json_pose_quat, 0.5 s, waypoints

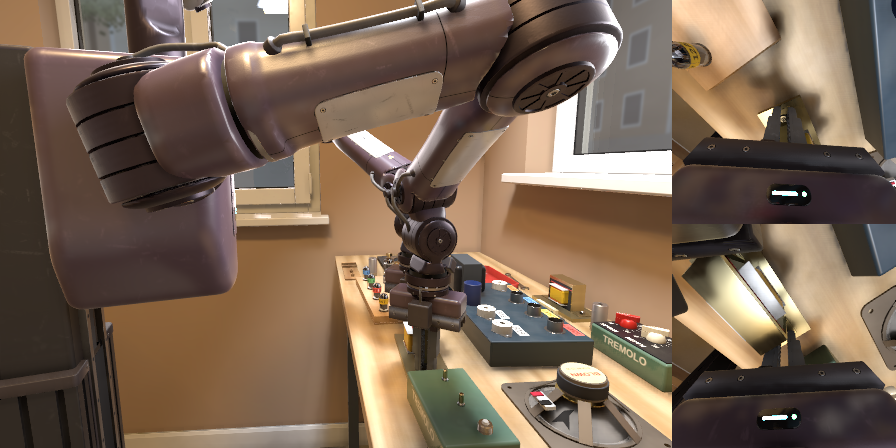R 422 -79 23, 0 0 -100, 65 -76 0, 9. L 469 37 23, 0 0 -100, 66 -76 0, 9. Base. Camera 120 -562 338, 30 94 -15, 95 -31 -2
{"right": {"position": [0.422, -0.079, 0.023], "rotation": [0.001, -0.937, -0.349, 0.000], "gripper": 0.009}, "left": {"position": [0.469, 0.037, 0.023], "rotation": [0.001, -0.937, -0.350, 0.001], "gripper": 0.009}, "base": [0.000, 0.000, 0.000]}

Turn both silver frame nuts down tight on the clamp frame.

{"right": {"position": [0.424, -0.080, 0.024], "rotation": [0.000, -0.881, -0.473, -0.001], "gripper": 0.024}, "left": {"position": [0.467, 0.038, 0.023], "rotation": [0.002, -0.880, -0.475, -0.002], "gripper": 0.024}}
